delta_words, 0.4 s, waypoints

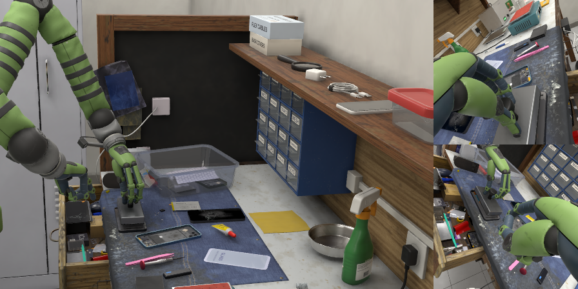R -311 615 1373, 9 99 14, 52 -17 84, 0, tips 35 91 109, 30 119 143, 5 30 68. L -223 694 1651, 18 96 -21, -62 27 73, 29, tips 15 -16 148, 24 -60 144, 6 -61 145. Camera 759, 1 30 95, 100 -3 0

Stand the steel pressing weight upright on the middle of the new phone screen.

R right 0t500500500i500500500m500500500 L left 2 down 6 away 1 tipaway 0 close 15t502476499i496518492m500512494
